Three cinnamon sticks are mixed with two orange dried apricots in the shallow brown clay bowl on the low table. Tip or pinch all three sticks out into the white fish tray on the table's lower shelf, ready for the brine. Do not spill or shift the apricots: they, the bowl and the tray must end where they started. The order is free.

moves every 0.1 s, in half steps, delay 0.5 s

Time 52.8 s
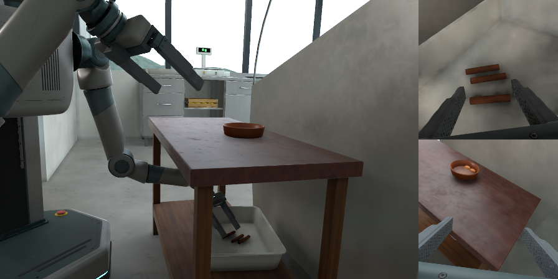C511 R485504423560557556573491432128e395531363 L529650550556568453436500424084e413582556

L392418494483502482500e381502488
L387424494481502481500e380496487
L387428494481502481500e386490484
L396440494483502482500e397486485
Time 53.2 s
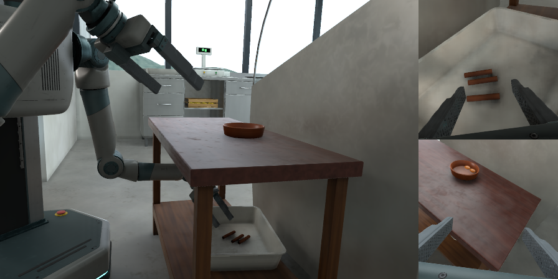C511 R485504423560557556573491432128e395531363 L521640551559563450436500423084e404584556

L405450494485504485500e413484485
L422462496488504489500
L437472498489502492500
L462484500
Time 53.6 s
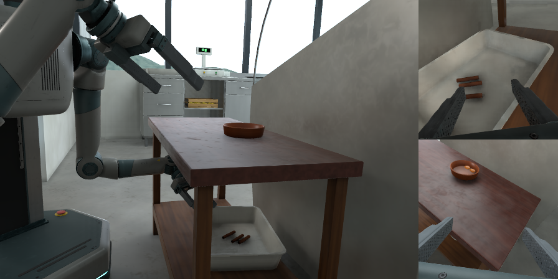C511 R485504423560557556573491432128e395531363 L500625550566550444435500424084e378584553

L480492498
hold
hold
hold
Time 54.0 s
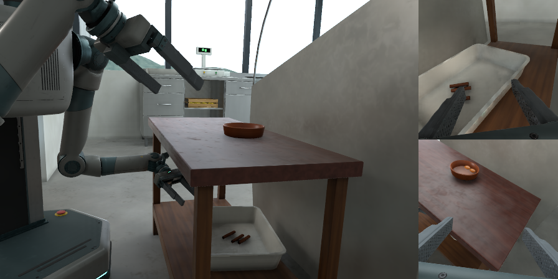C511 R485504422560557556573491432128e395531363 L486618550568542440434499425084e367582551

hold
hold
hold
L502500501
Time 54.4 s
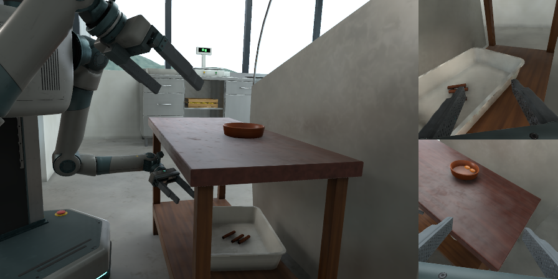C511 R485504422560557556573491432128e395531363 L483616549569539439434498425084e362581550

hold
hold
hold
hold
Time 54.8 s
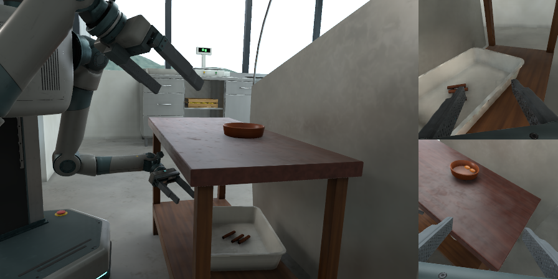C511 R485504423560557556573491432128e395531363 L483617549569539439434498425084e363581550

hold
hold
hold
hold
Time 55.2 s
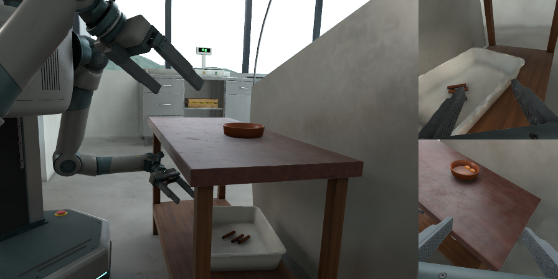C511 R485504422560557556573491432128e395531363 L483617550569539439434498425084e363581550

hold
hold
hold
hold
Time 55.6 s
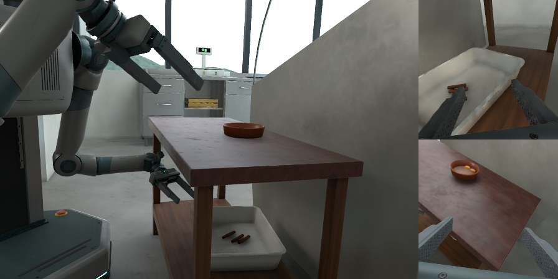C511 R485504422560557556573491432128e395531363 L483617550569539439434498425084e363581550

hold
hold
hold
hold
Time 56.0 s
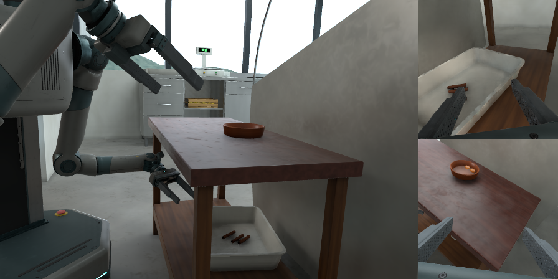C511 R485504422560557556573491432128e395531363 L483617550569539439434498425084e363581550

hold
hold
hold
hold
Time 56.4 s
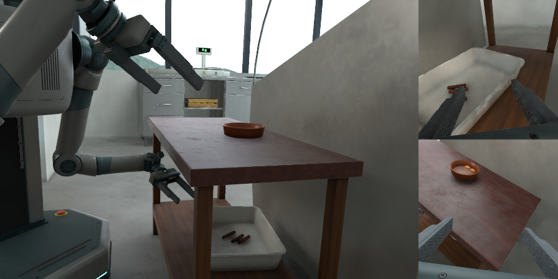C511 R485504422560557556573491432128e395531363 L483617550569539439434498425084e363581550

done
